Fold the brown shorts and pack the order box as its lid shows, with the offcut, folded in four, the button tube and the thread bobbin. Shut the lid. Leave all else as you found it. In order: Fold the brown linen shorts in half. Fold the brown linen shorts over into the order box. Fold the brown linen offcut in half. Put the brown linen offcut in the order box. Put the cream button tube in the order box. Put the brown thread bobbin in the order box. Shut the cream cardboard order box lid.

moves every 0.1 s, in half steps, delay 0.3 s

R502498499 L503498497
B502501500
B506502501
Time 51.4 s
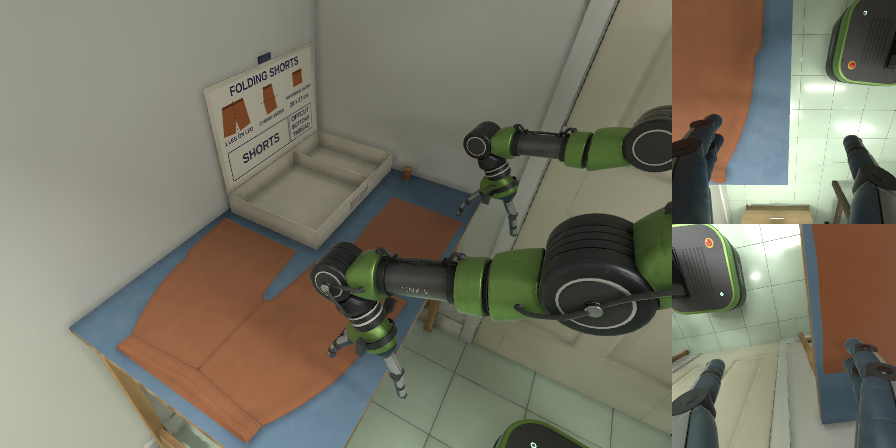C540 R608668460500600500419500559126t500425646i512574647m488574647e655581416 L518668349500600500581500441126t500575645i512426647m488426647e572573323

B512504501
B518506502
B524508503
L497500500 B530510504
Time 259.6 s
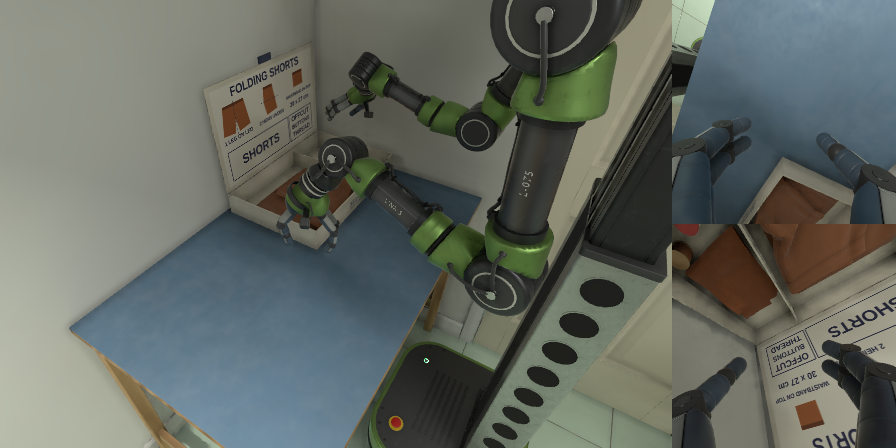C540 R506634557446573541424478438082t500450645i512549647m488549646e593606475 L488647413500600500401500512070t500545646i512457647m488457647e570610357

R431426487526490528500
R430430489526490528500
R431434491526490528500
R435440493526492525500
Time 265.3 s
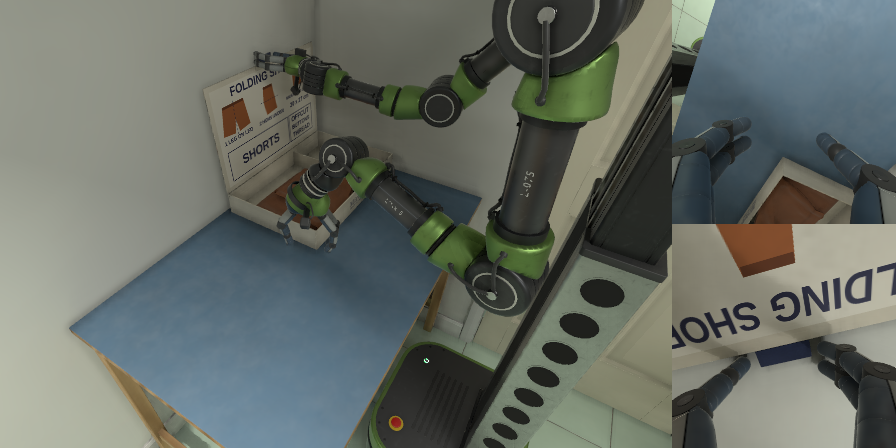C540 R451595562415497552449485415073t500454646i512544646m488544646e568593482 L488646413500600500401500512070t500545646i512457647m488457647e570610357

Rt500510499i500493500m500495500
Rt500511499m500494500
Ri500492500m500494500
R496498501t500509499i500491499m500493499
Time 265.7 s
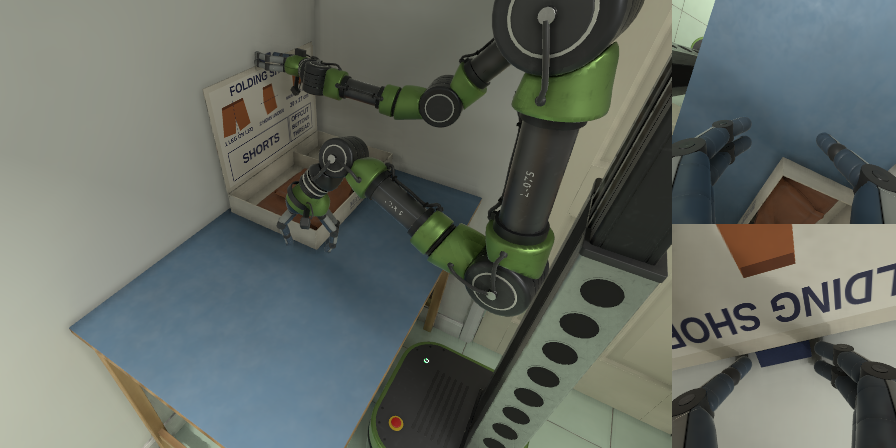C540 R451595562415497552449485415068t500456645i512541646m488540646e568593482 L488646413500600500401500512070t500545646i512457647m488457647e570610357

hold
Rt500505500i500494500m500497500
Rt500505500i500494500m500498500
hold
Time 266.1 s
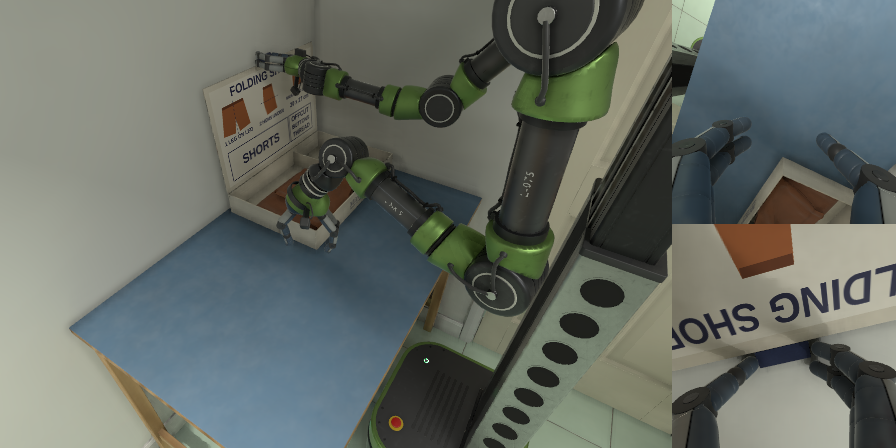C540 R451595562414497552449485415053t500464644i512535646m488533646e568593482 L488646413500600500401500512070t500545646i512457647m488457647e570610357

R500498500
R504498499501498502500
R508498497
R511498494502500503500
R516498491504500505500t500505500i500493500m500499500
R521498487505500506500t500505500m500498500
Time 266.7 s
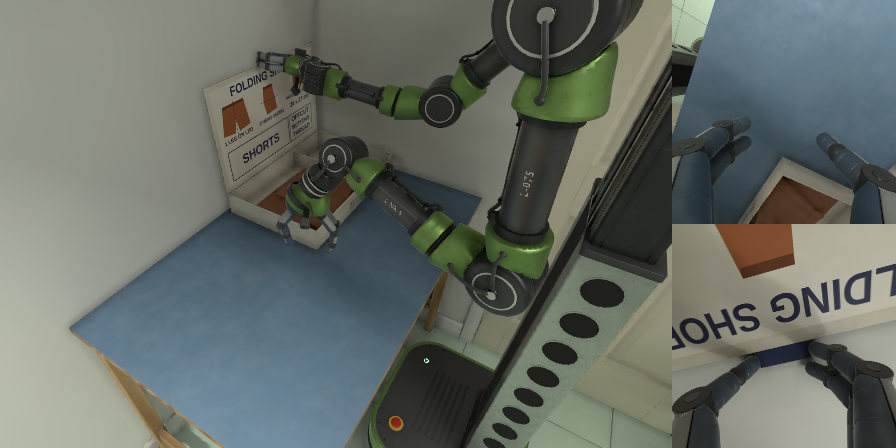C540 R451595562414496551450485415050t500466645i512535646m488530646e569594482 L488647413500600500401500512070t500545646i512457647m488457647e570610357

R527498485503500508500i500498500m500499500
R530500483503500508500t500496501i500504500m500503501
R531500482504500509500
R525500484
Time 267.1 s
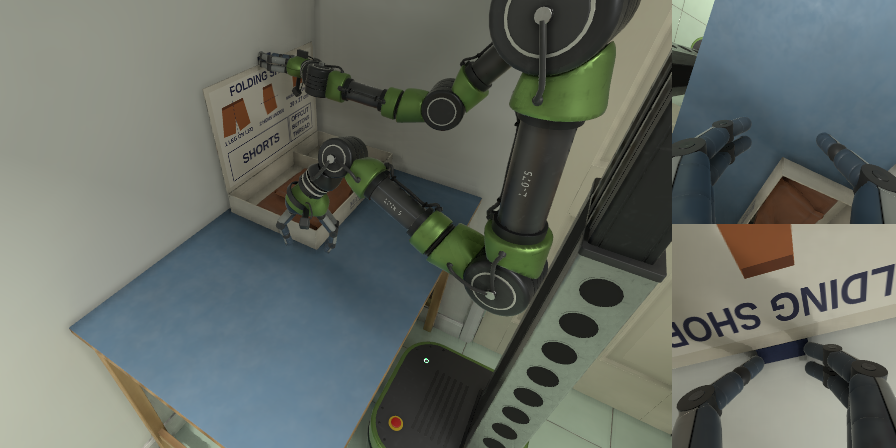C540 R453595561414493551450485414041t500471645i512528646m488529646e572596480 L488647413500600500401500512070t500545646i512457647m488457647e570610357

R516498491504500505500m500502500
hold
hold
hold
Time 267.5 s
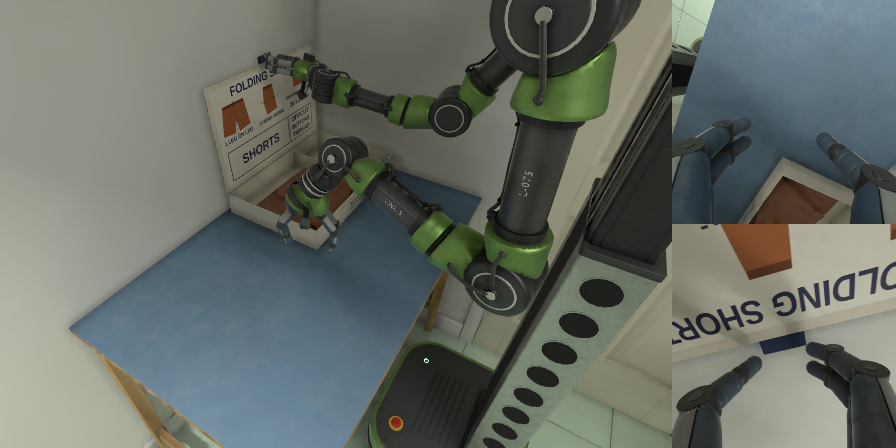C540 R458595558415489551451485414048t500467645i512532646m488532647e576598478 L488647413500600500401500512070t500545646i512457647m488457647e570610357

R503498498t500504500i500496500m500496500 L492498509503498500500t500496500i500504500m500504500
R503498498499500498500t500505500i500490500m500495500 L481496519508496501500t500495500i500505500m500505500
R505498496t500505500i500495500m500495500 L470494530511494502500
R505498496497500500500t500505500i500496500m500495500 L464492536514494502500t500496500i500503500m500503500
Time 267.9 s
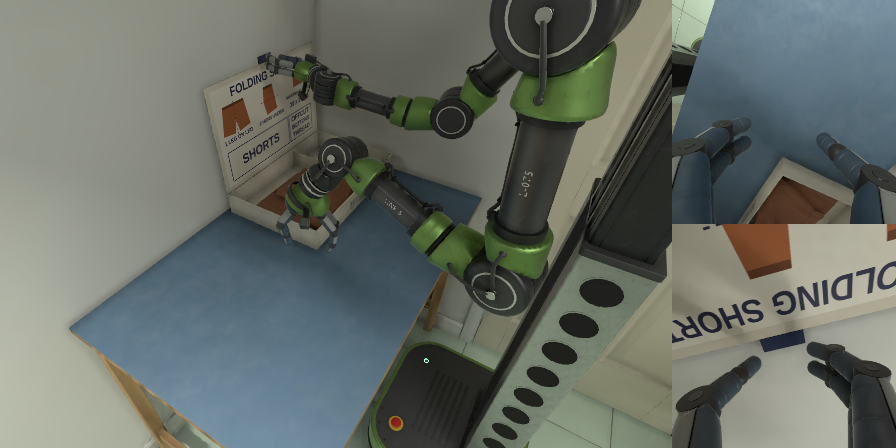C540 R458595558415488551451485414049t500466646i512533646m488533647e576599478 L488647413500600500401500512070t500544646i512457647m488457647e570610357

R505498496497500500500t500505500i500497500m500495500 L461492541517492503500t500488498i500509499m500509499
R505496496497500500500t500502500i500500501m500498500 L456492545517492503500t500499500i500501500m500501500
R506496498498500497500t500504499i500497500m500497499 L454492549520492503500t500502500i500499500m500499500
R508496497t500502500i500498500m500498500 L452492553520492503500
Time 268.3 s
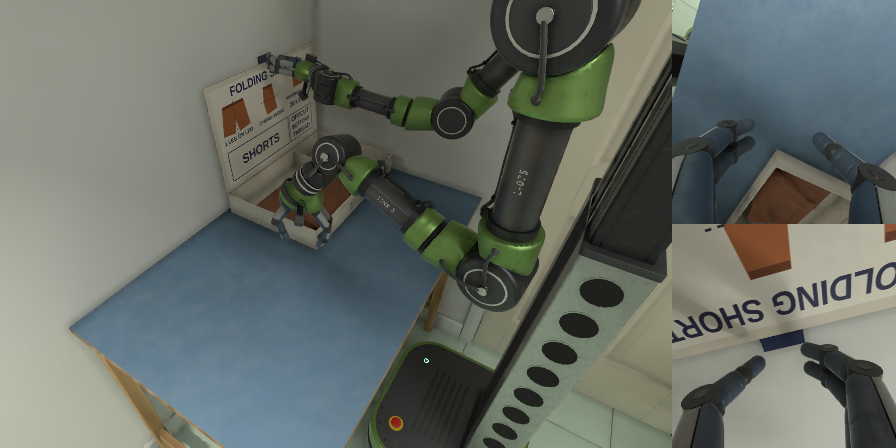C540 R458595557415489551451485414037t500472646i512526646m488527647e576599478 L483646418499600506400499508060t500539646i512462647m488462647e565611361

R508498497496500498500t500503499m500497499 L450492557522490503500
Rt500506499i500496499m500495499 L447492559522490503500
R506498495496500498500t500499500i500499500m500499500 L445494563524490505500
R506498495t500498501 L443494567525490504500
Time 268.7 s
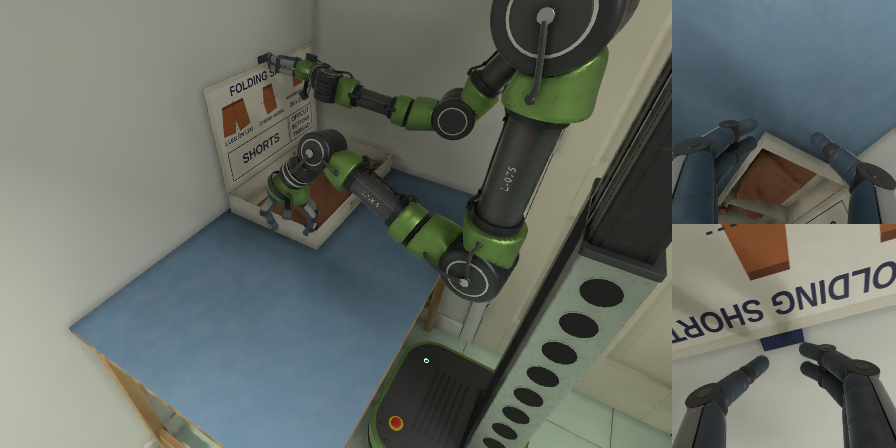C540 R459595557415491551451484415031t500476645i512524647m488524646e577599477 L475645427497599517400497503059t500538646i512463646m488463647e559611366

R506496495496500498500 L442494570525488504500
R506496495496498498500 L443494571525488504500
R506496495496498498500 L445496573525488504500
R508498497496500498500 L444496576525488504500
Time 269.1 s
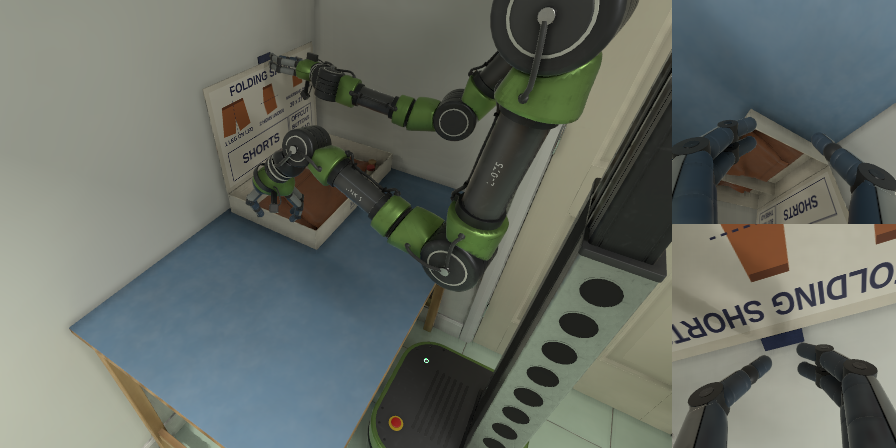C540 R460595557414493551450483415029t500477645i512522646m488522646e578600477 L465644438495595529400495497059t500539646i512462646m488462647e552611371

R508496497496500498500 L444496579525488504500
R506496495496500498500 L445496580526488505500
R506496495496500498500 L445498580526488505500
R506496495496500498500 L448500581526488505500
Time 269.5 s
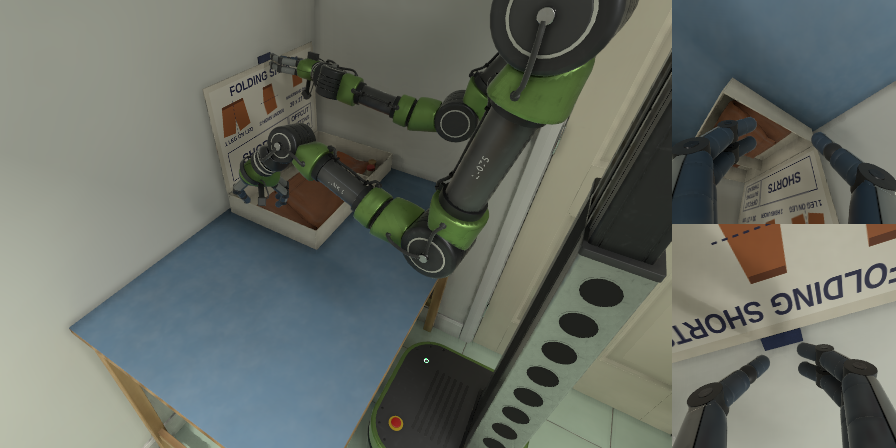C540 R461595556414495551451481415029t500476646i512522646m488522646e579600477 L456643451491590542401495489059t500539646i512462646m488462647e544609378

R506498495498500497500 L448500581525488504500
R508498497498500497500 L450500581525488504500
R508498497498500497500 L452500580525490504500
R508496497496500498500 L455502578522490503500
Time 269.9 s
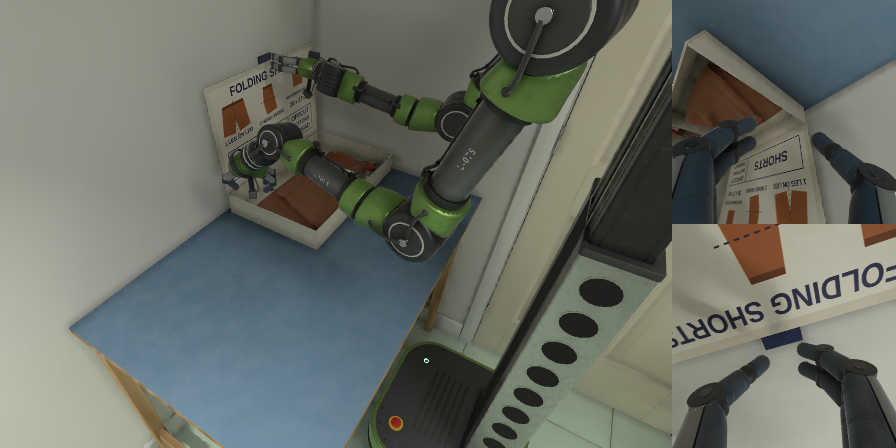C540 R461594556414498551450480416029t500476646i512522646m488522646e579601476 L446643466485583554402495482059t500539646i512462646m488462647e537606384

R506496495496500498500 L457502576522490503500
R506498495 L459502572522490503500
R506498495496500498500 L462502570521490505500
L464502566520490503500
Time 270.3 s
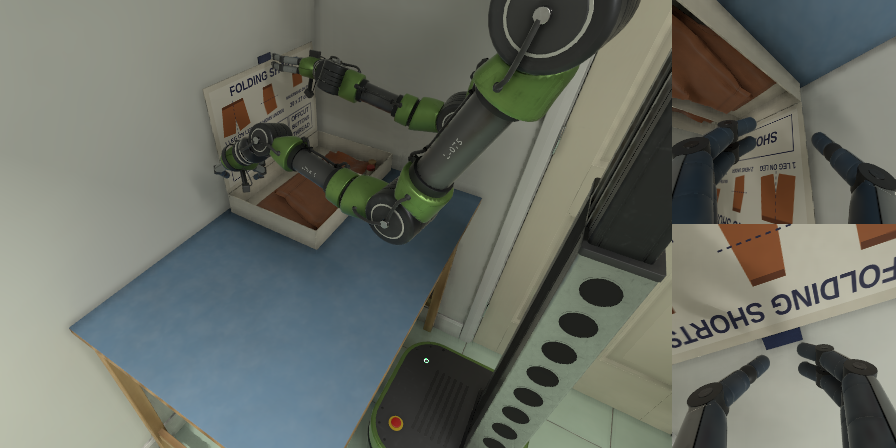C540 R462594555414500551450479416029t500476646i512522646m488522646e580601476 L438644479481574564403496475059t500539646i512462646m488462647e530602392

R505496496 L467502564517492503500
R505496496499500498500 L469502560517492503500
L475502553515494504500
R505498496499500498500 L479502545514494502500
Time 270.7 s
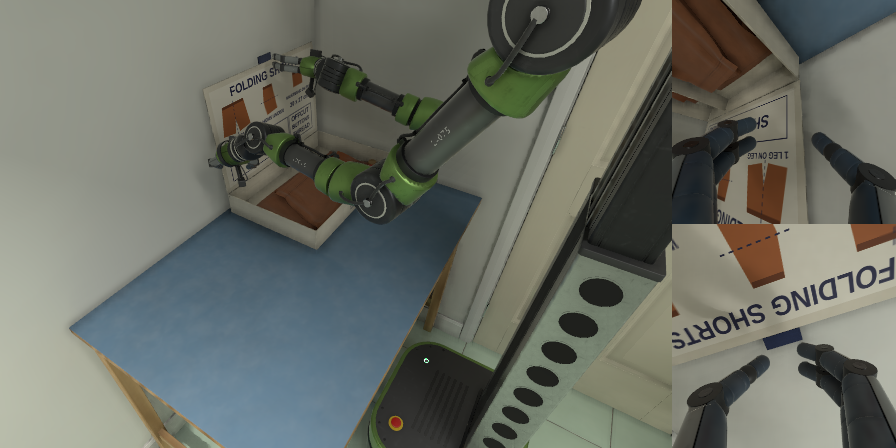C540 R463595555414502551450478416029t500476646i512522646m488522646e580601476 L431644492476566571405498469059t500539646i512462646m488462647e524596400

L487500529
hold
hold
R503496498 L502496499
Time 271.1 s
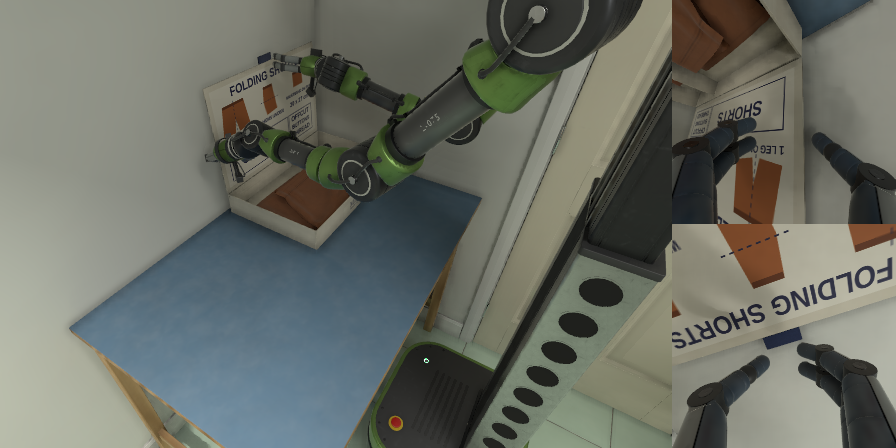C540 R463594554414503551450478416029t500476646i512522646m488522646e580601476 L426645501473560575406500466059t500539646i512462646m488462647e518590406

hold
hold
L495498504
L489500508
L487500512
